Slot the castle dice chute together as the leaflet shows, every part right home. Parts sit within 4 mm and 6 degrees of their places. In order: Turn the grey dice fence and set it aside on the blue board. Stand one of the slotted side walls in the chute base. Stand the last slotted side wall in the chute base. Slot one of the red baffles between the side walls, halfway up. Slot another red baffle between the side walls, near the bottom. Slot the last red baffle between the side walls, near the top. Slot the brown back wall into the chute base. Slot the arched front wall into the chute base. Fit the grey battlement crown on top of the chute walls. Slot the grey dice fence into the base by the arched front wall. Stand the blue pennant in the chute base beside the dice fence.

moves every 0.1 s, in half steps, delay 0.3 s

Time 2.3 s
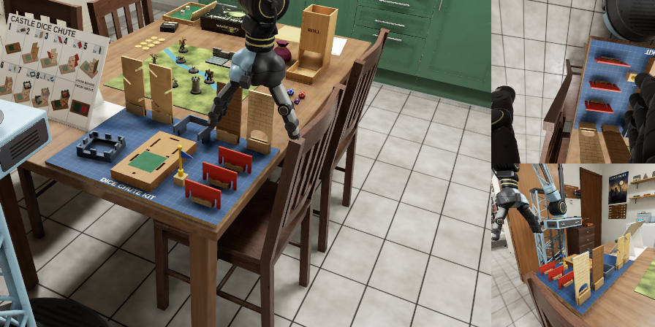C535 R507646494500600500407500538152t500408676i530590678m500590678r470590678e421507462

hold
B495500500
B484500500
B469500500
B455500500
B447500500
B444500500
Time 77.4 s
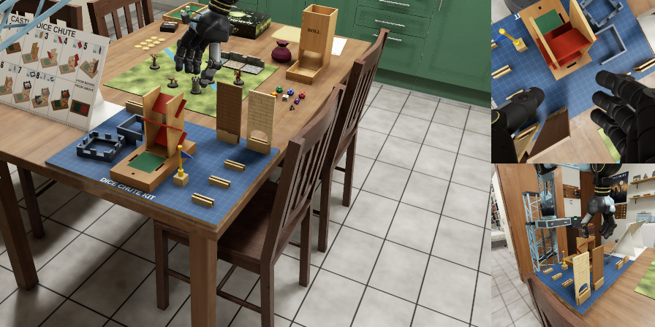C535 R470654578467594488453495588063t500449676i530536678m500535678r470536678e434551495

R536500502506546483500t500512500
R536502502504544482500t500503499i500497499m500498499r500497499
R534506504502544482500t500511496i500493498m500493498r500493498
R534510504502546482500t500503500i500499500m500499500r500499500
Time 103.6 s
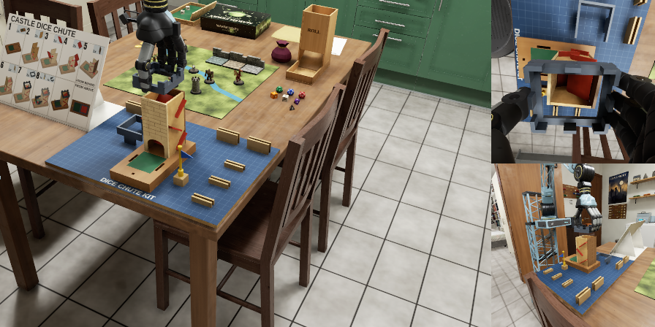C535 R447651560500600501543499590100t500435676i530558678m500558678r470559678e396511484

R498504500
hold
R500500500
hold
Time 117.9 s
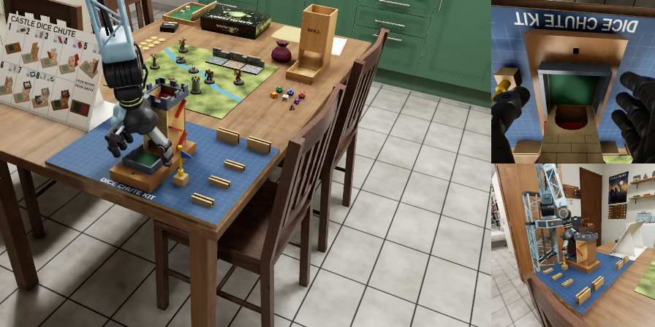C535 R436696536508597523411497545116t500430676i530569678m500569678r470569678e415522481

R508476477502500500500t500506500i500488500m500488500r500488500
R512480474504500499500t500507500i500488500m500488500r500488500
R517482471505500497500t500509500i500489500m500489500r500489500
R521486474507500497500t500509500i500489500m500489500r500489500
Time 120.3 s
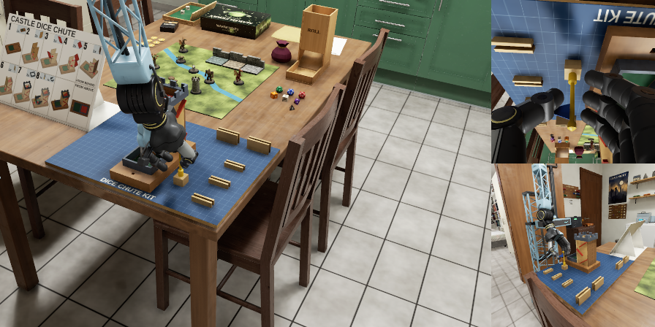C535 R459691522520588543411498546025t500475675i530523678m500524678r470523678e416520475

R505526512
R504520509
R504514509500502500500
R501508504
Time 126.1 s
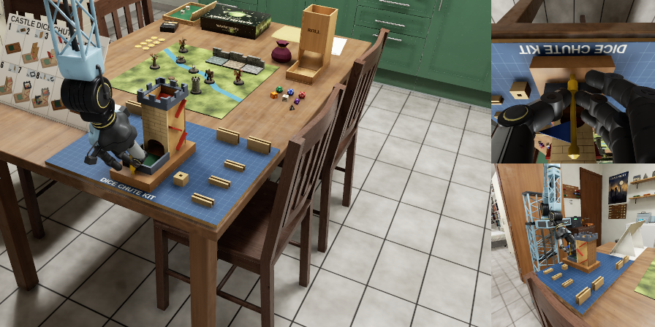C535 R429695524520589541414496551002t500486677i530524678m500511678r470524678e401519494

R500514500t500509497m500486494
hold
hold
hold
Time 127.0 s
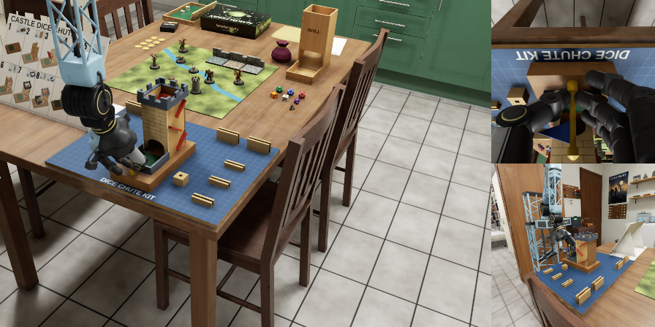C535 R429698524520589541414496551002t500485676i530524678m500511677r470524678e402522497

R500498500t500499500
R497488495t500496500i500504500m500502500r500504500
R495474488t500490499i500507500m500510500r500507500
R492462482t500486500i500510500m500515501r500510500e482462457
R490458481498502501500t500488500
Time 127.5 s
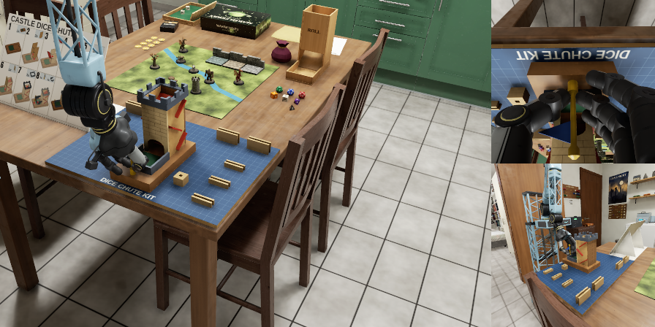C535 R429698524520589541414496551006t500484676i530525678m500513677r470525678e402522497

R493464488493500504500i500504500m500508501r500504500
R497470495490500506500i500501500r500501500
R500474498490500506500i500498500r500498500
R498476500490500506500i500497500r500497500
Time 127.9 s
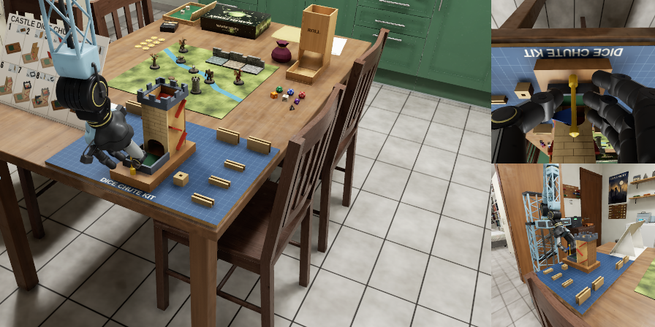C535 R427691521520589541414496551029t500473676i530534678m500525678r470534678e398515490

R496478499490500506500i500497500r500497500e487480466
R499476498491500504500i500497500r500497500e493482459
R499476498493500504500i500497500r500497500e506484448
R499474498493500504500i500497500r500497500e512486439
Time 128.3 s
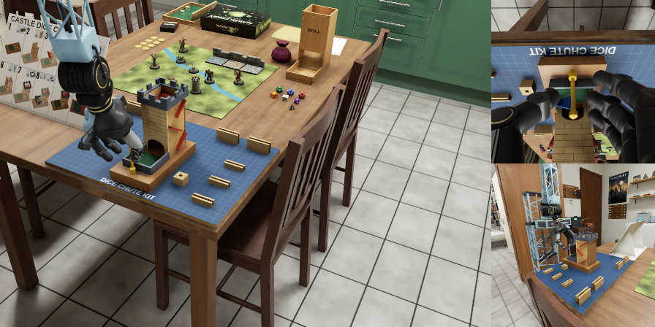C535 R427685520516593534414496551036t500469676i530534678m500528678r470534678e394509481

R500472498495500503500e511486437
R499470498
R497470497500500502500
R499470498
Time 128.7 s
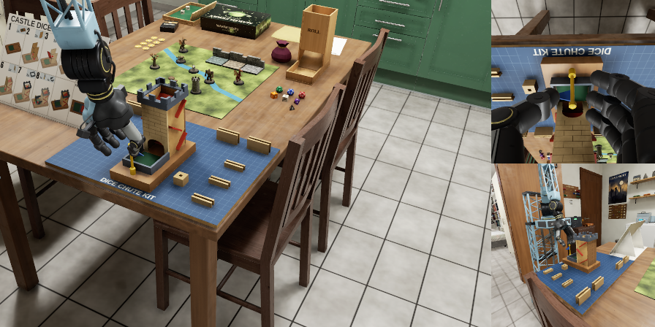C535 R426680519514595528414497552036t500469676i530530678m500528678r470530678e394505471

R499468496e505492435
R497466495e503492437
R497466495e497492444
R499478498e498496465
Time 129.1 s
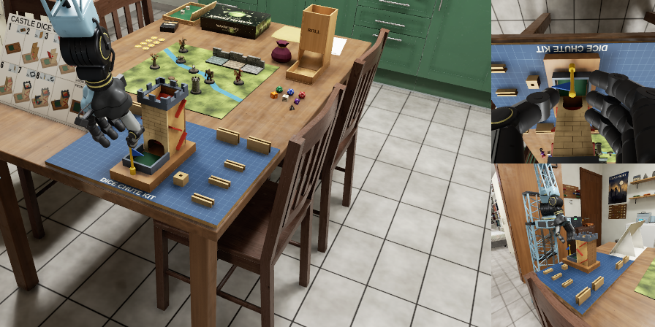C535 R426673519513595527415497552036t500469676i530529678m500528678r470529678e394502459

Re503500486
hold
hold
hold
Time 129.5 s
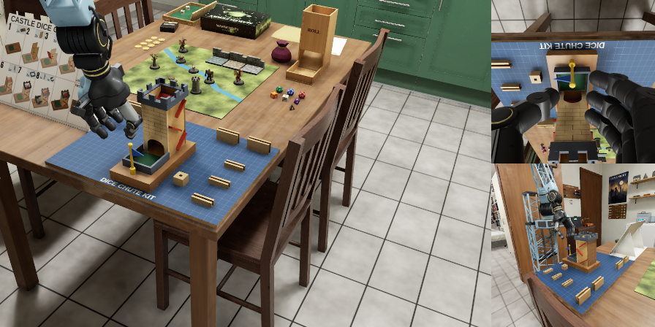C535 R426666518513595527415497552036t500469676i530529678m500528678r470529678e393500448

hold
hold
hold
hold
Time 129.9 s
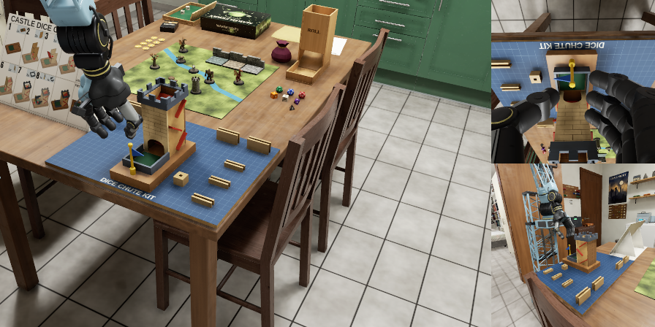C535 R426667518513595527414497552036t500469676i530529678m500528678r470529678e393500448

hold
hold
hold
hold
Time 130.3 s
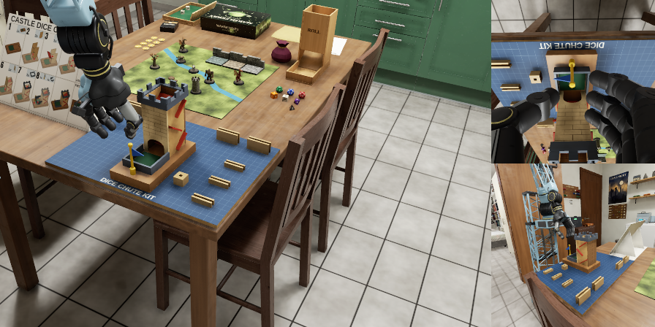C535 R426667518513595527414497552036t500469676i530529678m500528678r470529678e393500448

hold
hold
hold
hold
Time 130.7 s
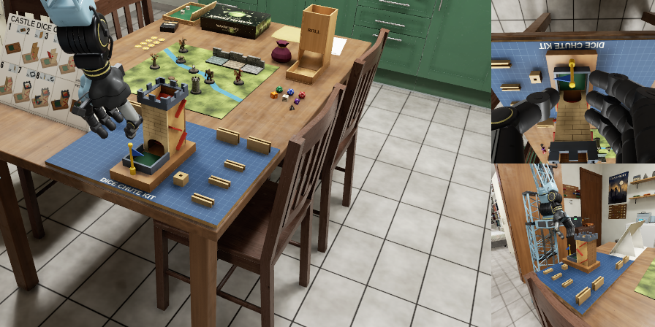C535 R426667518513595527414497552036t500469676i530529678m500528678r470529678e393500448

done
